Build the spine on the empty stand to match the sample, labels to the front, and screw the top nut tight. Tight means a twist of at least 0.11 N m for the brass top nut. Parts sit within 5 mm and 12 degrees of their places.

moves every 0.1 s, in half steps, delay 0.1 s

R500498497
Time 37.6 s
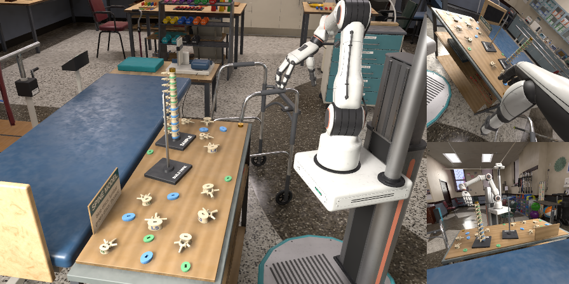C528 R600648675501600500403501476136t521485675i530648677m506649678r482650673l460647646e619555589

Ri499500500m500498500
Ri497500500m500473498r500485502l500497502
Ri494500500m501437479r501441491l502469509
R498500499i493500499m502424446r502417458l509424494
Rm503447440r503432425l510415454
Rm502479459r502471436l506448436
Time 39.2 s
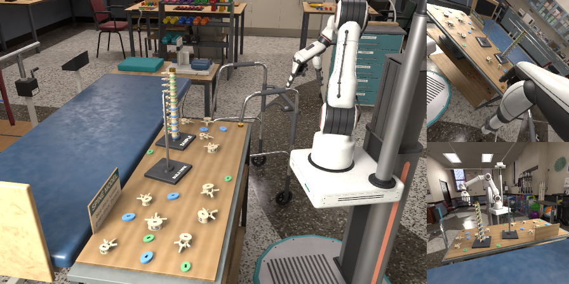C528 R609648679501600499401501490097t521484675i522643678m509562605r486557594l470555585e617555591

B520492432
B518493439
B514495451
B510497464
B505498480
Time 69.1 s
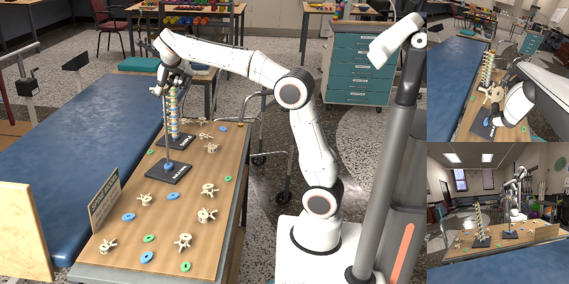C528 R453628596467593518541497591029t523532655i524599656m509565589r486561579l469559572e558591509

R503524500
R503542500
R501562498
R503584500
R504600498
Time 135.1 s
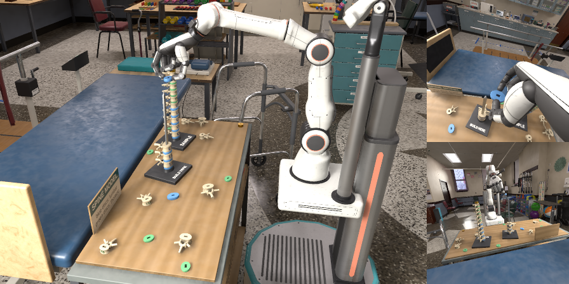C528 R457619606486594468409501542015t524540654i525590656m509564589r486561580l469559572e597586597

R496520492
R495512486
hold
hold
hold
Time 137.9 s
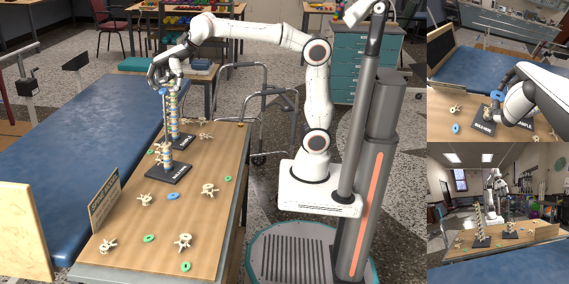C528 R452627596489594468409504541015t524540654i525590656m509564589r486561580l469559572e593586597

R502516501
R502518501
R503524500
R503534500
R502552501
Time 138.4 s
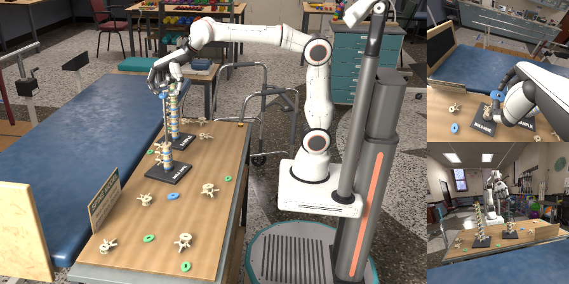C528 R452633596489594468409504541015t524540654i525590656m509564589r486561580l469559572e594586597

R502574501
R502590501
R502596501
R502600501500502500500
R502600501
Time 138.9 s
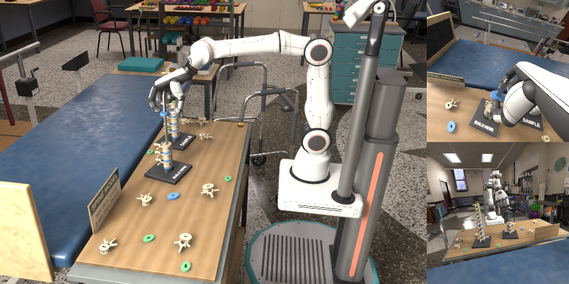C528 R452655596490594467409504541015t524540654i525590656m509564589r486561580l469559572e594586597

R502596501
R503590502
R503574502
R502556501t500507497
R502534501
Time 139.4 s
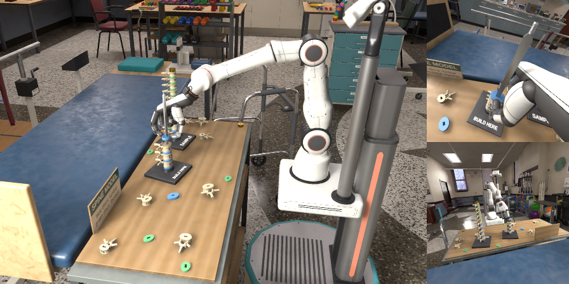C528 R452679596490594467409504541015t524540654i525589656m509564589r486561580l469559572e589587597

R502518501t500505498i500496499
R502506501t500502500i500499500
R502504501t500499501i500501500
Rt500498501
Rt499497500i500502499
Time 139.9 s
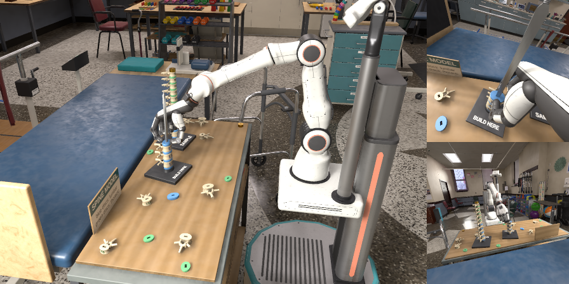C528 R452683596489594468409504541016t524540654i525590657m509564589r486561580l469559572e588587597

Rt499497500i500502500
Rt499494501i499507500m500499503r500499502l500499502
Rt500496500m500499508r500496504
Rt500499500m500499508r500498508l501497507
R502494501m500500509r500499506l501499504
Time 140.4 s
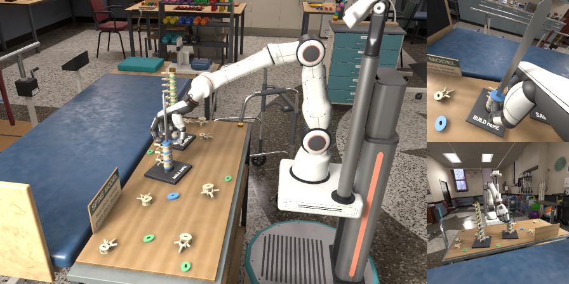C528 R452683596490594468409504541025t523534655i524598656m509563594r486558583l469558574e588587597

R502482501m500500508r500500504l501498507
R504466505m500499507r500500503l501499506
R513456512r500500503l501498504
R527460517500496497500t500498500i500502500r500500503l500500502
R546478519499492494500t499495504i499505504m500500501r500500503l500500501
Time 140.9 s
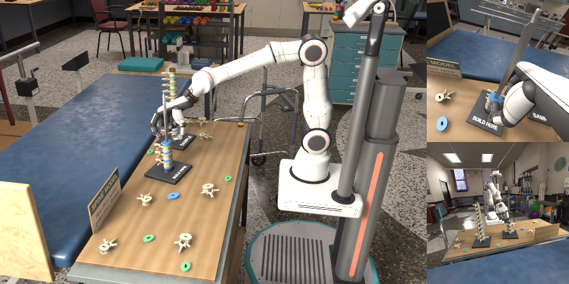C528 R454677598490594468409504541024t523535655i524598656m509562605r486557590l470555584e592586597

R563504516499490492500i499505504r500500503
R586526508498484489500
R598534497497476490500
R593530478498466496500
R575522458500460500500
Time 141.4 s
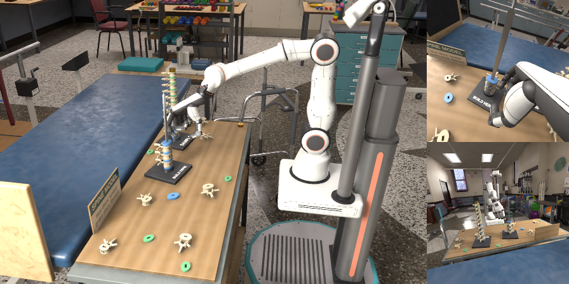C528 R475680599501594466404511526031t522530659i523603660m509562605r486557594l470555584e605586595

R556530434499454504500
R546542417497448508500
R542552409496448509500
R539554412496450509500
R531554431497462508500
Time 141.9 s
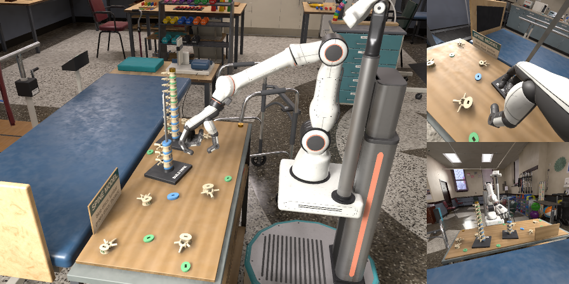C528 R488689582509594468401505487031t522530659i523603660m509562605r486557594l470555584e607586595

R524554450495476506500
R517548470496488502500
R510540483497496500500
R505522494
R501506498
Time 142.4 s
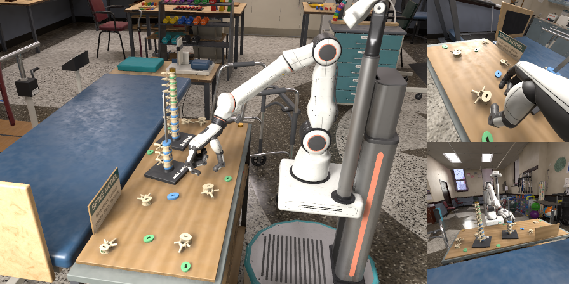C528 R494702569512594468406500466031t522530659i523603660m509562605r486557594l470555584e601586596

hold
R502500501
R501500498
R503504485
R505514469
R504534464
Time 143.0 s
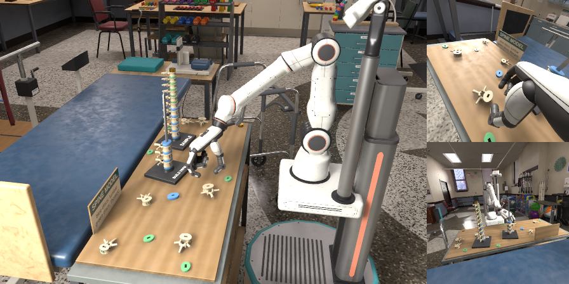C528 R494704567512594468406500466031t522530659i523603660m509562605r486557594l470555584e601586596

R504550468
R503550480
R503538492t501503496i501497496
R502522501t501505496i501495496
hold
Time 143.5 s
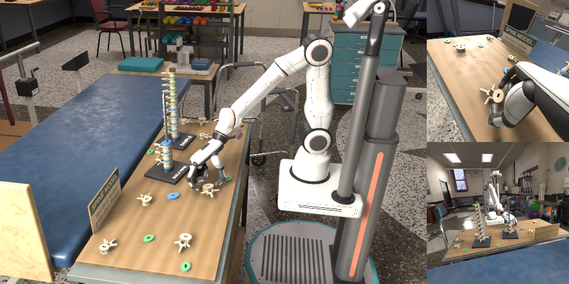C528 R494715560512594468406500466030t523531658i523602659m509562605r486557594l470555584e593586596

R502500501i500497499
Rt499498502i500499499
Rt500500502i501497499m500500498r500500499l501500499
Rt500503501i501495499m500499495r500500496l501501496
Rt501505500i501495499
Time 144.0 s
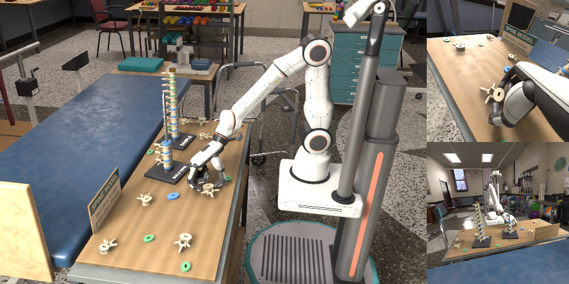C528 R494716560512594467406500466026t523533657i524598656m509562604r486557593l470555584e592586596

Rt500505498i500495498m500500495r500500496l501501496
Rt501505497m500500495r500500496l501501497
Ri501495499r500500496l501501497
Rt501506497i501493499m500500496r500501496l500501497
Rm500500496r499501496l500500497
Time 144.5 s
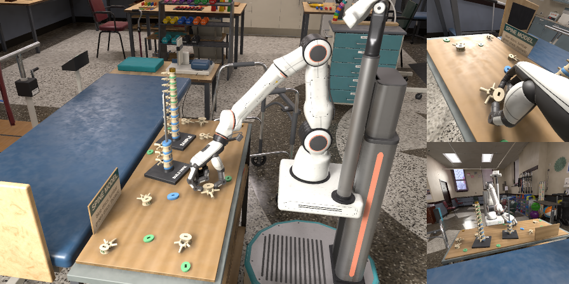C528 R494716560512594467406500466024t523534655i524596656m509561597r486557587l470557578e592586596

Rm500500496r499501496l500501497
Rm500501496r499501496l500501497
R500496500
R500480500m500502498r500502498l500501498
R498458499
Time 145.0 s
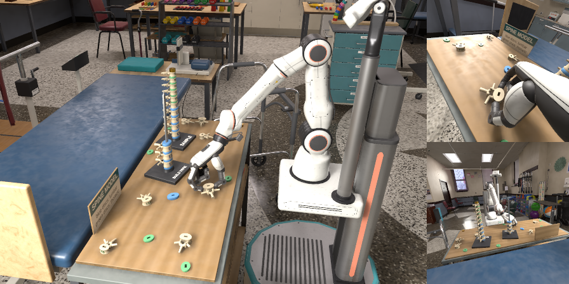C528 R494716560512594468406500466024t523534655i524596656m509562591r486559581l469559573e592586596

R491426496498500496500
R483402493497502490500
R475394494499508482500
R470398500502516474500
R467406511508522469500
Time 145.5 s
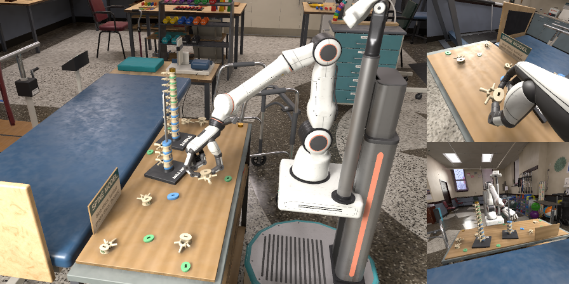C528 R491696559517593466405506469025t523534655i524596656m509563590r486560580l469559572e601586596

R467406518514530468500m500501499r499501499
R470404525520538470500
R473402527524546473500
R478402526525552479500
R481404523527556483500
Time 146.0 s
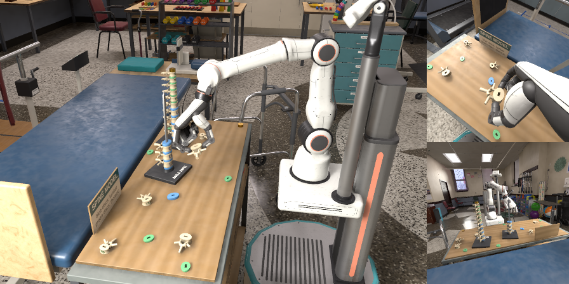C528 R484670565531590470406534504025t523534655i524596656m509564589r485561579l469559572e599586595

R483412523527558487500
R483420523524560490500
R487428525524560495500
R488436526524560498500
R489442529523558502500
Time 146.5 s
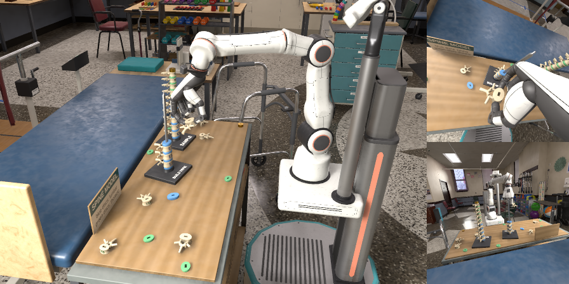C528 R478645572521595475432532566025t523534655i524596656m509564589r485561579l469559572e591587593

R488444531521560505500t500506499i501493497
R491448533521560508500
R492450534521560513500
R491450533520560517500
R492452531519558519500
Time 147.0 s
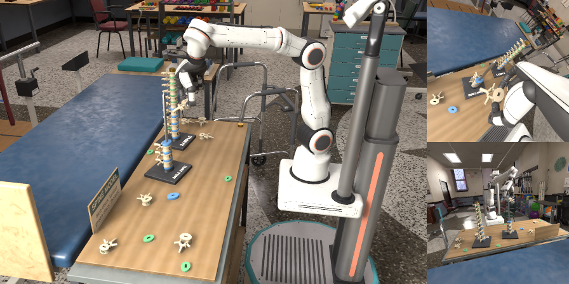C528 R474631581499599487478513597025t523533655i524595656m509564589r485561579l469559572e583588589

R492454529516558522500
R490458525517556525500
R485466524516552526500
R479480522511546525500
R473498520507530518500
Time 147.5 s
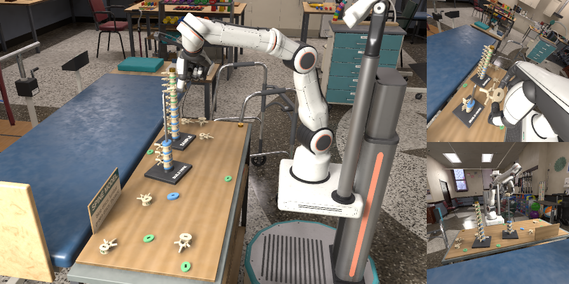C528 R470620589475597506524500597025t523533655i524595656m509564589r485561579l469559572e576591586

R473512517504514508500
R482510511
hold
hold
hold
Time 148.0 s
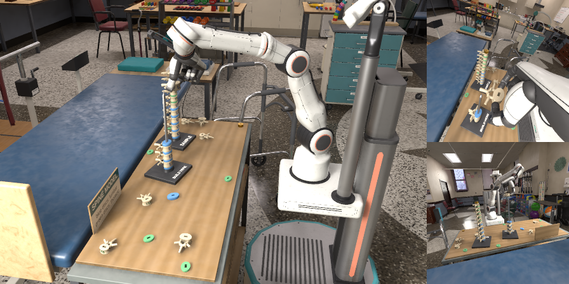C528 R464621592468594513538500592025t523533655i524595656m509564589r485561579l469559572e570593584

R494498505
R481500509500502503500
R469502512501504506500
R459502515502504507500
R459506515502502507500
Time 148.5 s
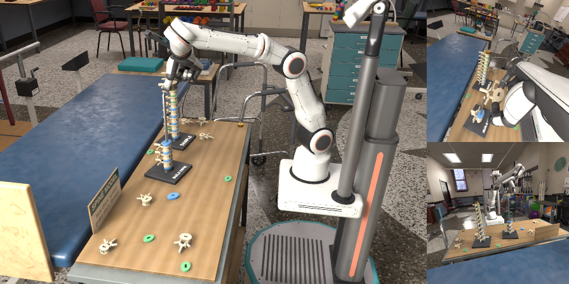C528 R460621594467593514539500592025t523533655i524595656m509564589r485561579l469559572e567594583

R463508513
R479508509
R494510505
R502508501
R504506501
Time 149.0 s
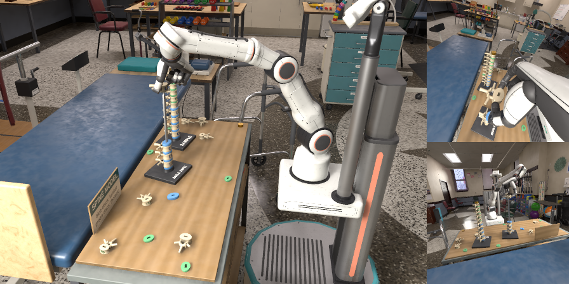C528 R452624596465592516540500592025t523533655i524595656m509564589r485561579l469559572e561598583

R503508502
R503506502
R503502502
hold
hold
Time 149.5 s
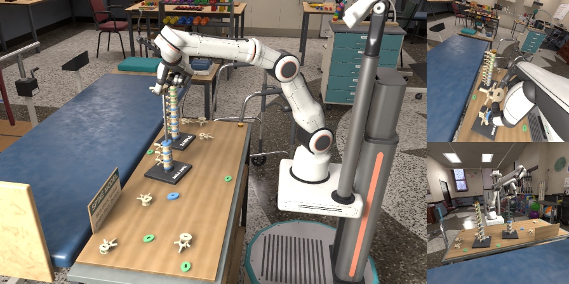C528 R452626596464592516540500592025t523533655i524595656m509564589r485561579l469559572e562597583

hold
hold
R503498502
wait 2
R503506502
R503514502
R503518502
R503522502
R504536501
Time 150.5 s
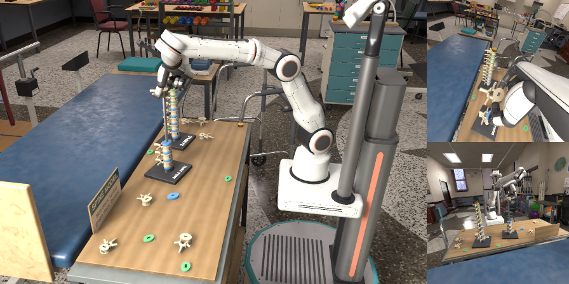C528 R452629597464592516540500592025t523533655i524595656m509564589r485561579l469559572e563596583

R503554502
R503576502
R503592502
R503602500
R503602500
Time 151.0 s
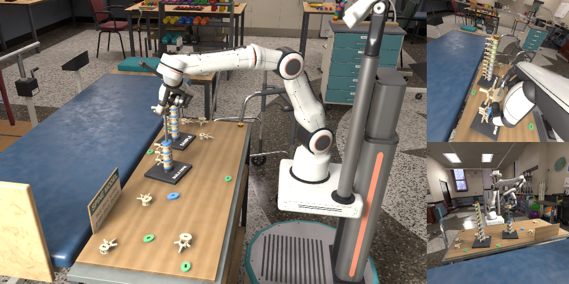C528 R452652597464592516540500592025t523533655i524595656m509564589r485561579l469559572e565595584

R504602501
R503594502
R503578502
R504560501
R504534501
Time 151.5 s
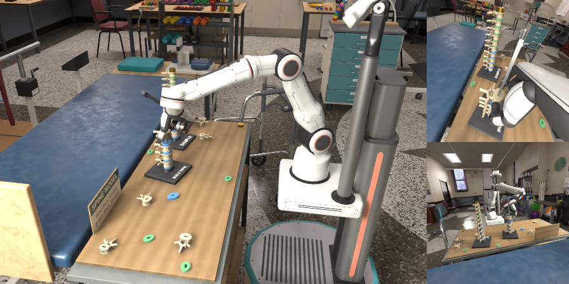C528 R452676597464592516540499592025t523533655i524595656m509564589r485561579l469559572e563596583

R502516501t500505499i501495498
R503508502498500499500t500502500i500498500
Rt500499500i500501500
Rt500499500i500501500
Rt500498500i500502500
